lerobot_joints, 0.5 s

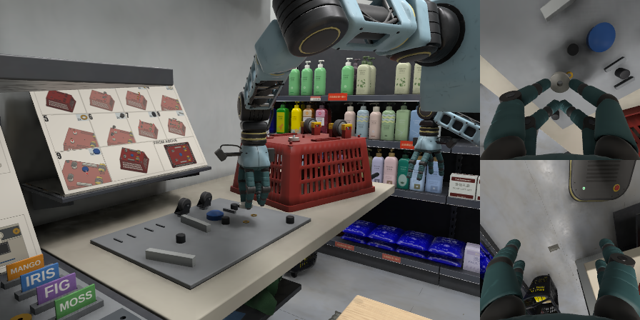R joints -11 15 7 125 17 -115 -87, 333 -301 47, 0 0 -100, 0 100 0, 112, tips 19 -66 131, 19 66 131, -19 66 131, -19 -66 131. L joints 79 99 -107 119 -103 64 4, 315 435 68, 0 0 -100, 95 -31 0, 25, tips 19 20 131, 19 -21 131, -19 -7 130, -19 6 131. Torso joints 742. Base. Camera -363 887 303, 84 -51 -17, -52 -85 0
{"right_j1.pos": -11.5, "right_j2.pos": 14.6, "right_j3.pos": 7.1, "right_j4.pos": 125.5, "right_j5.pos": 17.3, "right_j6.pos": -114.6, "right_j7.pos": -86.9, "right_grip.pos": 100, "right_thumb_x.pos": 18.6, "right_thumb_y.pos": -65.8, "right_thumb_z.pos": 131.2, "right_index_x.pos": 18.6, "right_index_y.pos": 65.7, "right_index_z.pos": 131.2, "right_middle_x.pos": -18.6, "right_middle_y.pos": 65.7, "right_middle_z.pos": 131.2, "right_ring_x.pos": -18.6, "right_ring_y.pos": -65.7, "right_ring_z.pos": 131.2, "left_j1.pos": 78.5, "left_j2.pos": 99.3, "left_j3.pos": -106.9, "left_j4.pos": 118.8, "left_j5.pos": -102.9, "left_j6.pos": 64.5, "left_j7.pos": 3.9, "left_grip.pos": 23, "left_thumb_x.pos": 18.7, "left_thumb_y.pos": 20.4, "left_thumb_z.pos": 131.1, "left_index_x.pos": 18.6, "left_index_y.pos": -21.0, "left_index_z.pos": 131.2, "left_middle_x.pos": -18.6, "left_middle_y.pos": -6.9, "left_middle_z.pos": 130.4, "left_ring_x.pos": -18.6, "left_ring_y.pos": 5.7, "left_ring_z.pos": 130.7, "t1.pos": 742.1, "forward.pos": 0.0, "left.pos": 0.0, "turn_left.pos": 0.0}

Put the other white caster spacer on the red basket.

{"right_j1.pos": -11.5, "right_j2.pos": 14.6, "right_j3.pos": 7.2, "right_j4.pos": 125.5, "right_j5.pos": 17.3, "right_j6.pos": -114.6, "right_j7.pos": -86.9, "right_grip.pos": 100, "right_thumb_x.pos": 18.6, "right_thumb_y.pos": -65.8, "right_thumb_z.pos": 131.2, "right_index_x.pos": 18.6, "right_index_y.pos": 65.7, "right_index_z.pos": 131.2, "right_middle_x.pos": -18.6, "right_middle_y.pos": 65.7, "right_middle_z.pos": 131.2, "right_ring_x.pos": -18.6, "right_ring_y.pos": -65.7, "right_ring_z.pos": 131.2, "left_j1.pos": 87.0, "left_j2.pos": 83.1, "left_j3.pos": -92.9, "left_j4.pos": 117.6, "left_j5.pos": -93.3, "left_j6.pos": 84.9, "left_j7.pos": 10.4, "left_grip.pos": 9, "left_thumb_x.pos": 18.7, "left_thumb_y.pos": 16.4, "left_thumb_z.pos": 129.5, "left_index_x.pos": 18.6, "left_index_y.pos": -14.1, "left_index_z.pos": 129.5, "left_middle_x.pos": -18.6, "left_middle_y.pos": -2.6, "left_middle_z.pos": 128.5, "left_ring_x.pos": -18.6, "left_ring_y.pos": 1.4, "left_ring_z.pos": 128.6, "t1.pos": 742.1, "forward.pos": 0.1, "left.pos": 0.1, "turn_left.pos": 0.0}
